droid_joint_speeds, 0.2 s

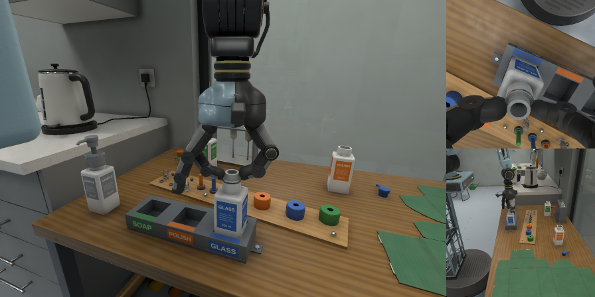R joints 16 36 6 136 -25 8 -96, 493 -76 154, 1 0 -100, -34 94 0, 25, tips 0 -27 158, 30 95 176, 0 21 160, -30 95 177. Torso joints 644. Base. Camera 130 -193 339, 89 33 -32, 35 -94 0

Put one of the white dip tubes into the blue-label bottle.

[-0.01, 0.02, -0.01, -0.01, -0.01, -0.02, 0.01, 0.93, 0.000, 0.000, 0.000, 0.000, 0.000, 0.000, 0.000, 0.000, 0.000, 0.000, 0.000, 0.000, 0.000, 0.000, 0.000, 0.00]
